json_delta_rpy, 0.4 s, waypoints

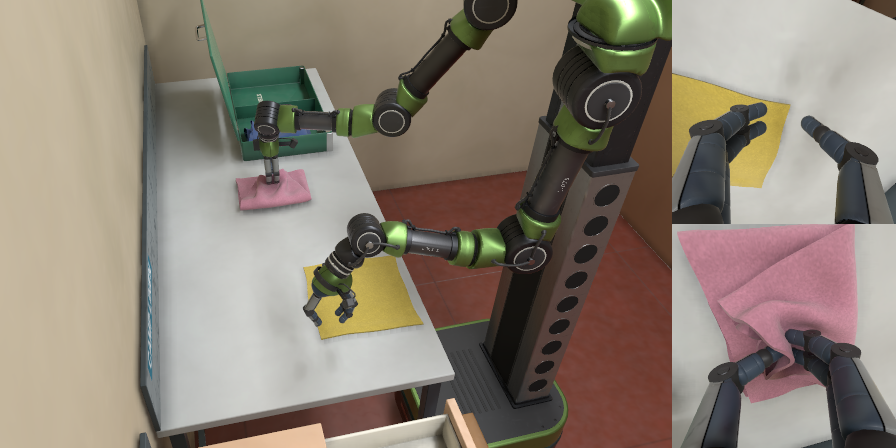R 585 -455 842, 1 16 -99, 5 99 16, 0, tips 0 -5 141, 12 9 144, -12 9 144. L 552 163 888, 5 1 -100, 98 17 5, 37, tips 0 28 146, 12 -27 147, -12 -27 147. Base. Camera 769 1068 1953, -19 -74 -65, -97 24 1

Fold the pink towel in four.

{"right": {"position": {"x": 1.3, "y": 12.1, "z": 27.3}, "rotation": {"roll": 0.2, "pitch": -0.1, "yaw": 0.0}, "thumb": {"thumb_x": 0.0, "thumb_y": 19.3, "thumb_z": -11.9}, "index": {"index_x": 0.0, "index_y": -18.3, "index_z": -9.0}, "middle": {"middle_x": 0.0, "middle_y": -19.0, "middle_z": -9.8}}, "left": {"position": {"x": 0.0, "y": -0.3, "z": 0.1}, "rotation": {"roll": -0.1, "pitch": 0.0, "yaw": 0.0}, "thumb": {"thumb_x": 0.0, "thumb_y": 0.1, "thumb_z": 0.0}, "index": {"index_x": 0.0, "index_y": -0.2, "index_z": 0.0}, "middle": {"middle_x": 0.0, "middle_y": 0.2, "middle_z": -0.1}}, "base": {"forward": 0.0, "left": -0.1, "turn_left": 0.0}}
